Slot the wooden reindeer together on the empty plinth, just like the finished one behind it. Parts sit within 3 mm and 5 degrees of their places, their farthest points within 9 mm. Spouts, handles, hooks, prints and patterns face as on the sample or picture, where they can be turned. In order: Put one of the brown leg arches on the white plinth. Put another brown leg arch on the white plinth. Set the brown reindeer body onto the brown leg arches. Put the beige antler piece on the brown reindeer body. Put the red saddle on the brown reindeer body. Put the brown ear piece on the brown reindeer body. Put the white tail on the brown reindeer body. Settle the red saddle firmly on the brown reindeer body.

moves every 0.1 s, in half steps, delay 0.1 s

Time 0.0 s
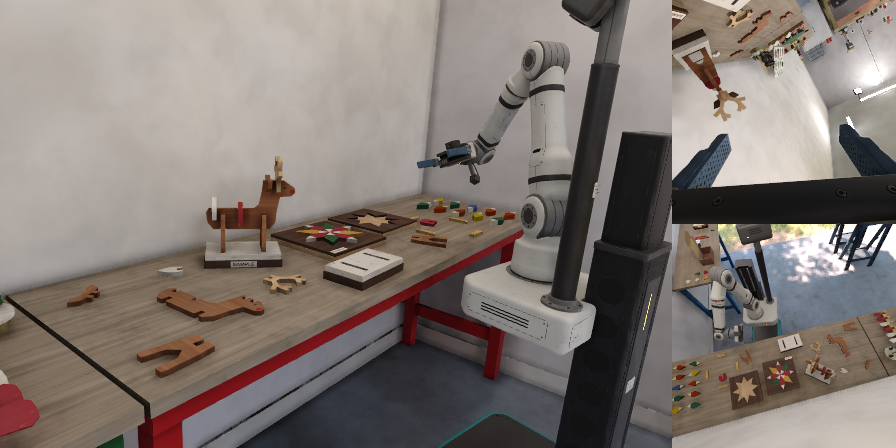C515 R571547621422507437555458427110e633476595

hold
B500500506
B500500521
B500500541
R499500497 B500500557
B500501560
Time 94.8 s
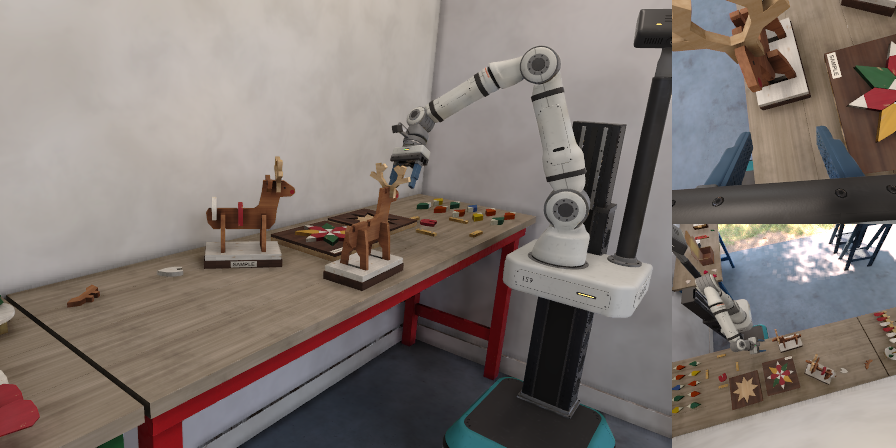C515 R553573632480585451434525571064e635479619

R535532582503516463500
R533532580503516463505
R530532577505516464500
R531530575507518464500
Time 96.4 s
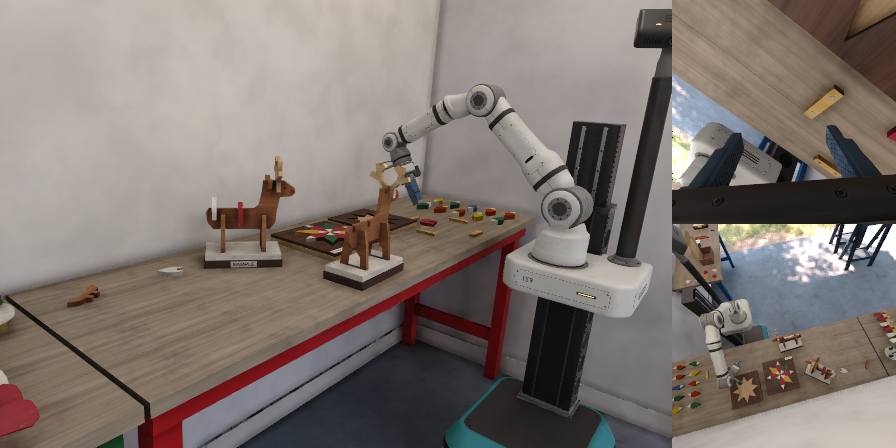C515 R577596690542583463509536593083e612508654

R535532587517514467500
R536532591519514468500
R537534594520514469500
R541534595520512471500
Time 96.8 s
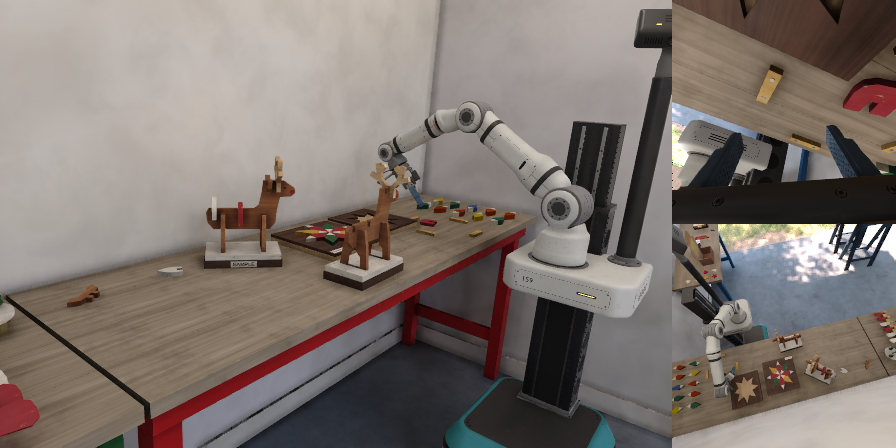C515 R584602708557576467526521594083e608522665

R542534587519510473500
R537528575518510476500
R527520555514508481500
R518512535510504488500
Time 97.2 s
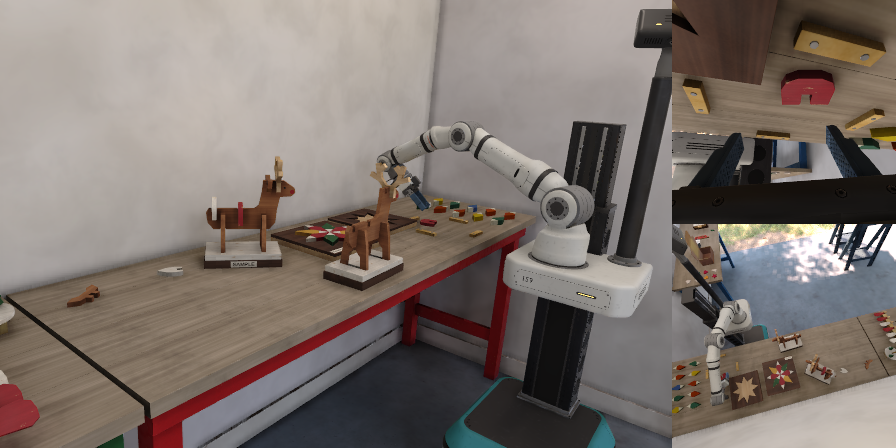C515 R592608725567568471536504593083e607537674

R507508517
R503502505
hold
hold
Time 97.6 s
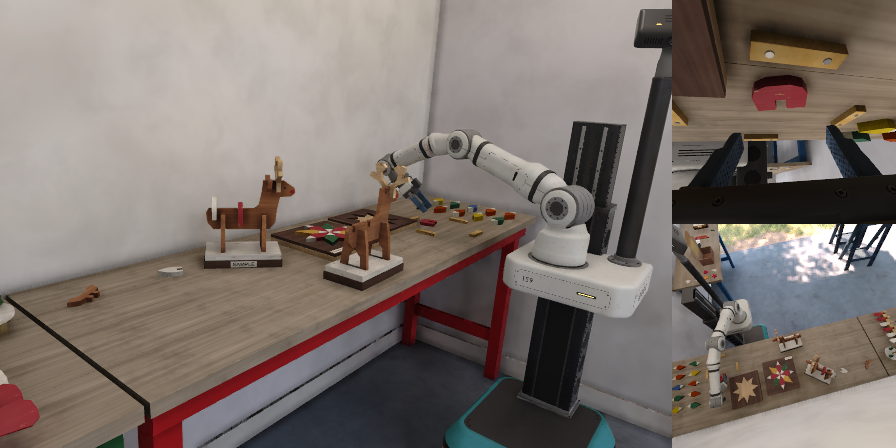C515 R594610728569567473537500593083e607539675

R505508497
R510518495
R518532491498502499500
R518544489
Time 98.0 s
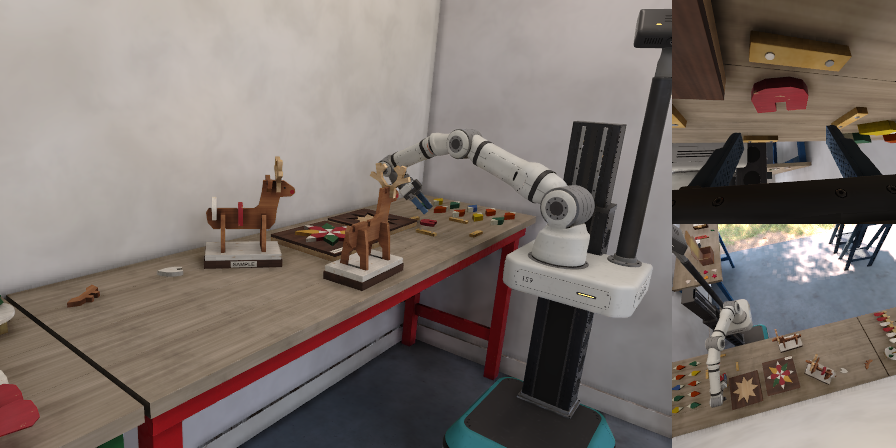C515 R595612727569567473536500593083e608539675

R515548492
R508542496
R503528499
R501516498
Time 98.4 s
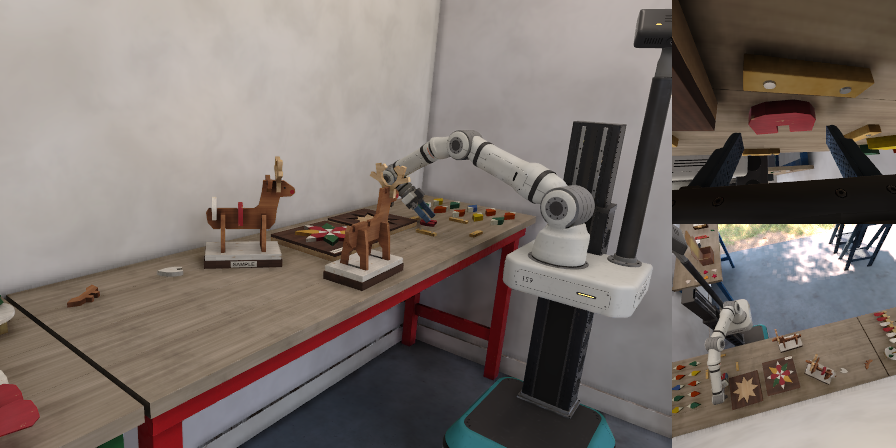C515 R598621726569566472537501593083e608541676

hold
hold
hold
R499500502500500500460
R500500500500500500460
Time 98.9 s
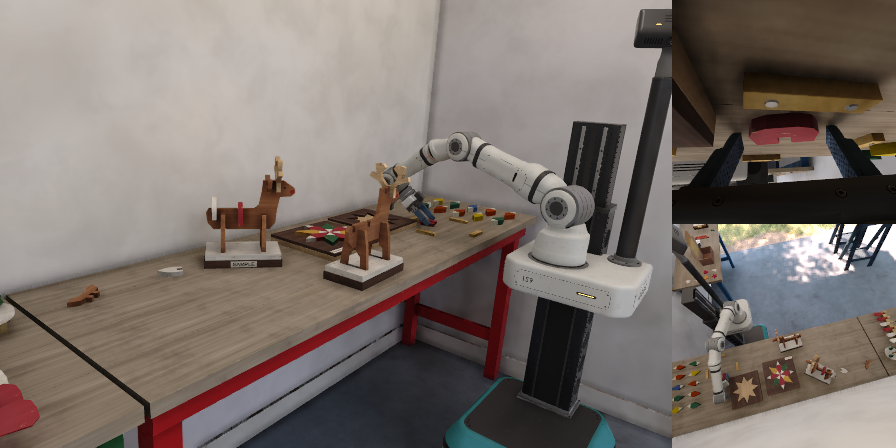C515 R597622726569566472537501593080e608541676

R500500500500500500460
R500498500500500500460
R500498500500500500460
R500500500500500500490
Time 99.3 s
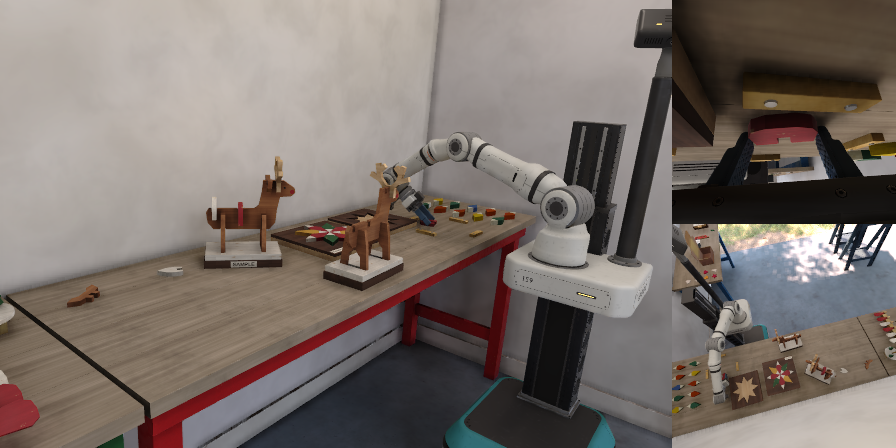C515 R598622726569566472537501593061e608541676

R500498500500500500490
R500494500500500500490
R500486500
R500474500
R500462500
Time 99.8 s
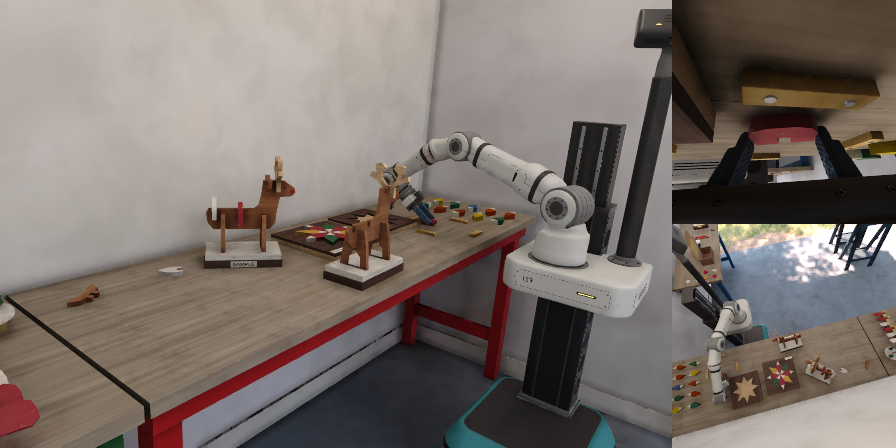C515 R598620726569566472537501593061e608540676

R500456500
R500460500
R500470500
R501482498
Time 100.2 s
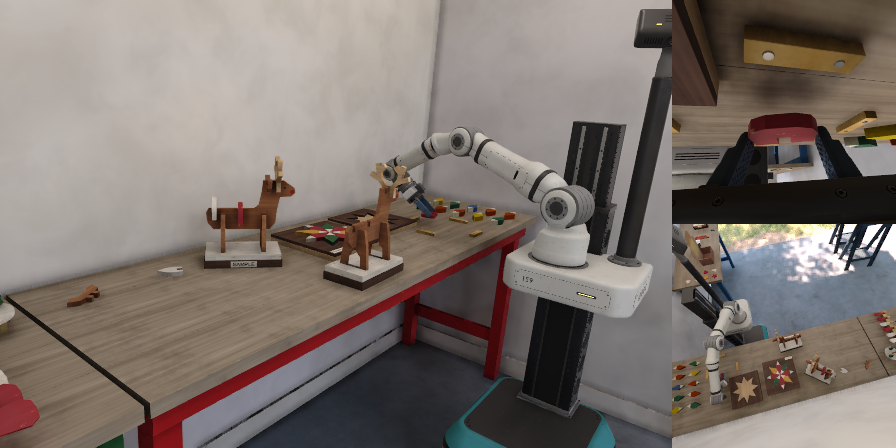C515 R597612726569566472537501593061e609536675

hold
R500496500
hold
hold
R501494498506502502500
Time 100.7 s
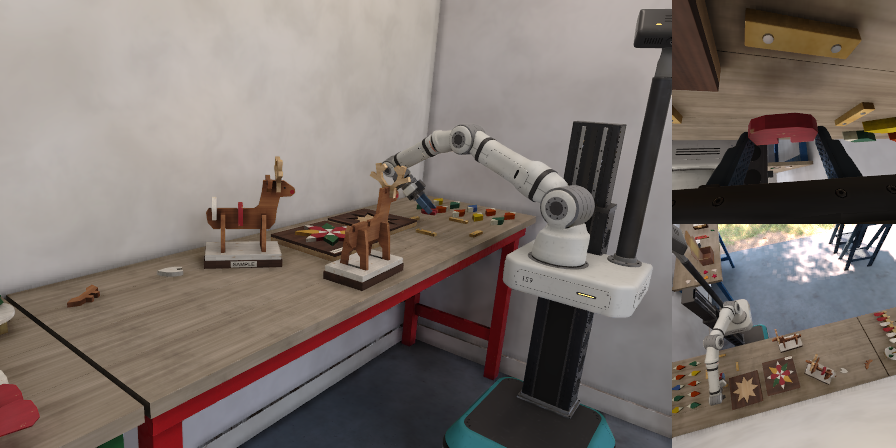C515 R598611726569566472537501593061e609535674

R501484496510506503500
R504468493517510505500
R508458494523514507500
R511448493529518507500
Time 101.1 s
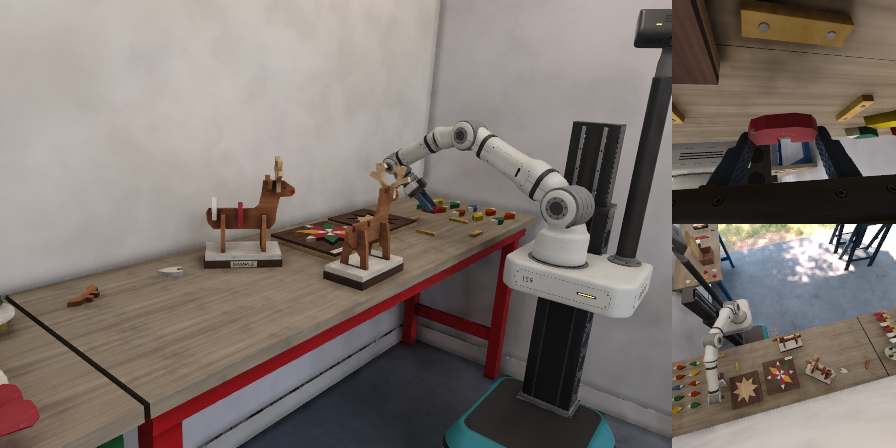C515 R598607725566570474542494591061e612527671

R513444492531522508500
R517444493534522506500
R521444494534522506500
R522446497534522506500
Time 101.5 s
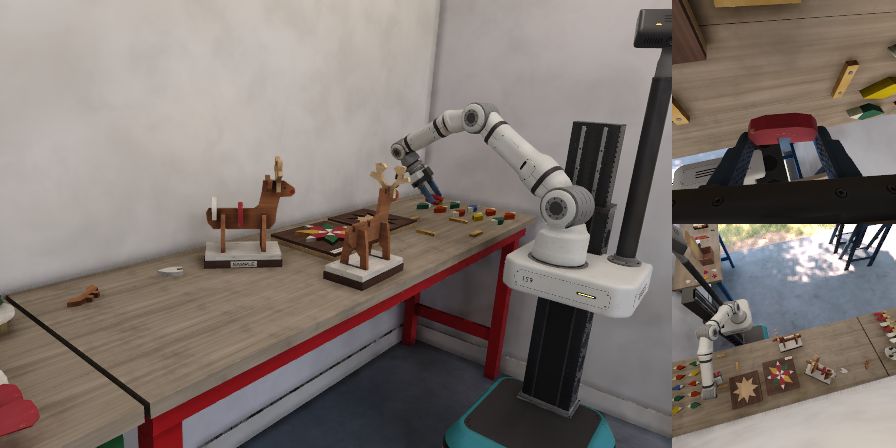C515 R601596724560578482555477580061e618512665

R523446499534522506500
R527448502534522505500
R526446504534522505500
R526446504534520506500
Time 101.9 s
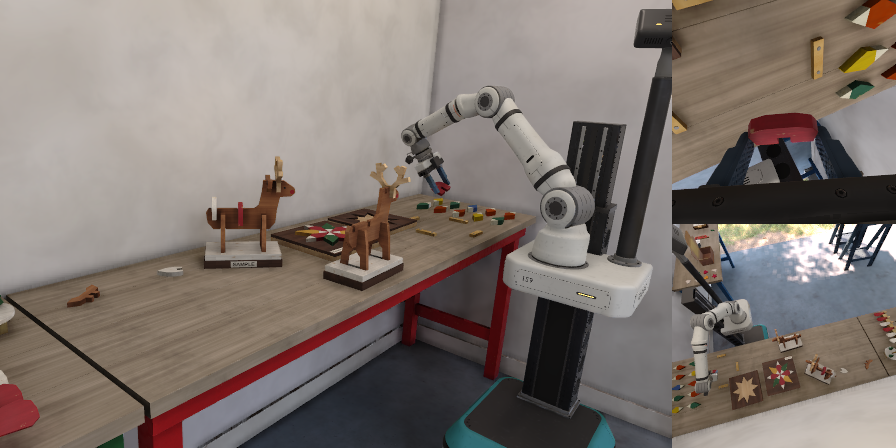C515 R606585724554584493567462564061e626500657

R524446503533520508500
R526446504534518511500
R526446504534518511500
R527448502534518513500
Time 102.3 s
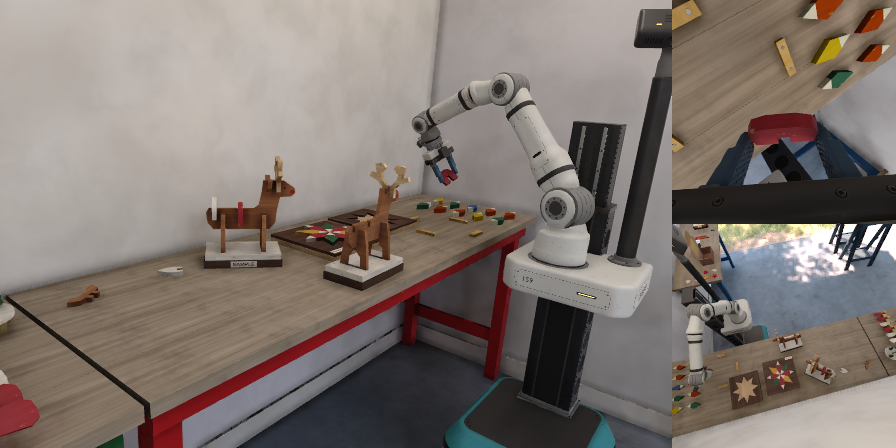C515 R611575725549587506577454544061e633490648

R527452502533520515500
R529460503531520514500
R532464504531520514500
R536472505531520514500
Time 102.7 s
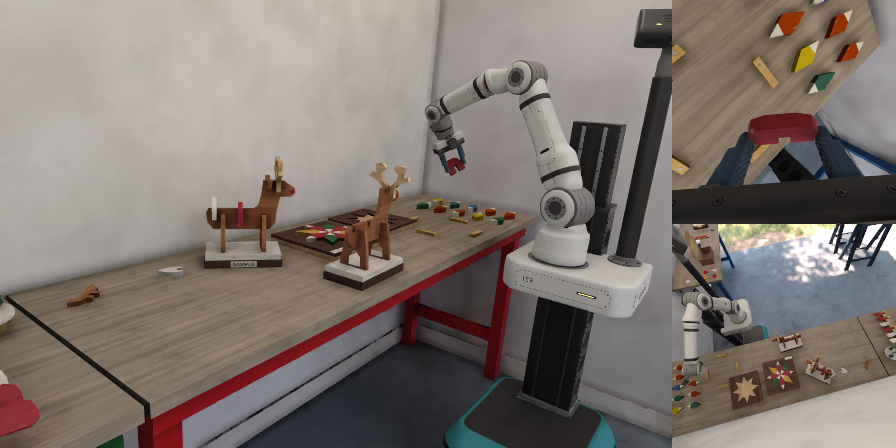C515 R617566725542589520586454522061e641483639

R539478508531520516500
R541486511529520513500
R537490510526518510500
R529496507518514508500
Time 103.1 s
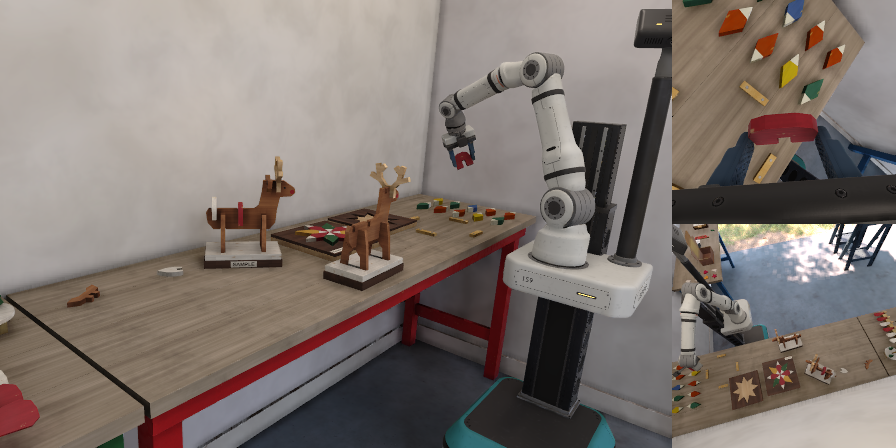C515 R624562727537587533592461500061e648479632

R519498506513508506500
R511500504
R504498501502502501500
hold
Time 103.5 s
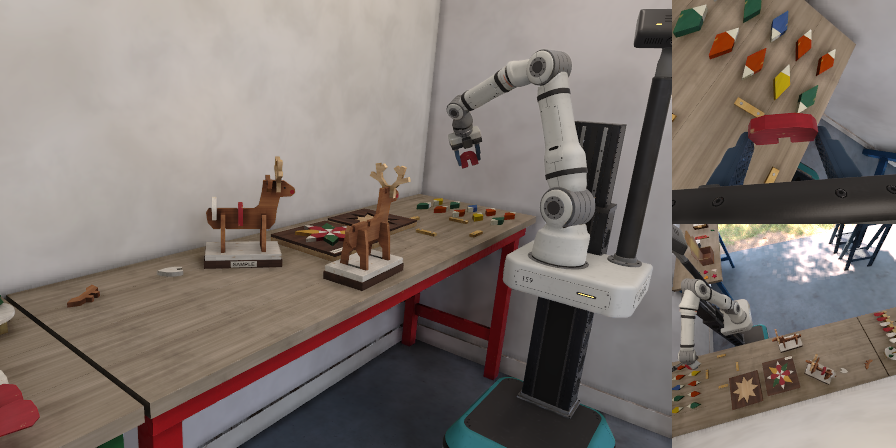C515 R628561728536586537593464493061e650478630

hold
hold
R500500500 B501500500
B506500499
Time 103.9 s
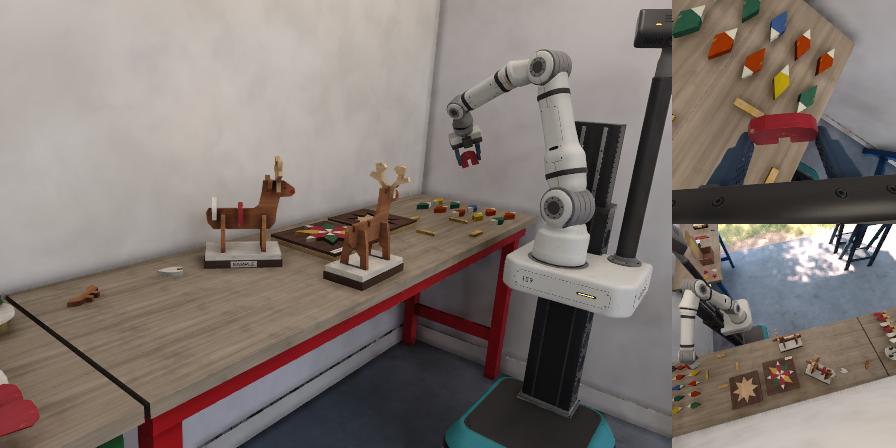C515 R628561728536586537593464492061e650478630

B512500499
B519500498
B525500497
B532500495
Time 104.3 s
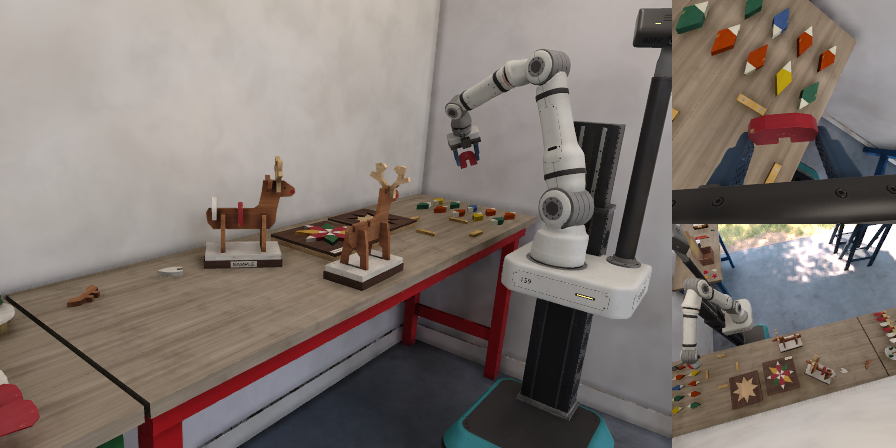C515 R625561724536586537593464492061e645478625

B538500494
B544499492
B549499491
B554499491
